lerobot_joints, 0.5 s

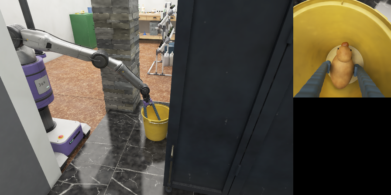R joints -20 104 33 -6 30 -93, 952 304 171, 24 3 -97, -86 -46 -22, 98. Torso joints 10. Camera 1155 -990 1240, -19 85 -50, 98 21 0
{"j1.pos": -19.6, "j2.pos": 103.6, "j3.pos": 32.5, "j4.pos": -6.3, "j5.pos": 30.5, "j6.pos": -93.1, "grip.pos": 52, "t1.pos": 9.8}

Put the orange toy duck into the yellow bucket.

{"j1.pos": -19.6, "j2.pos": 107.6, "j3.pos": 26.3, "j4.pos": -6.2, "j5.pos": 32.0, "j6.pos": -93.3, "grip.pos": 67, "t1.pos": 9.8}
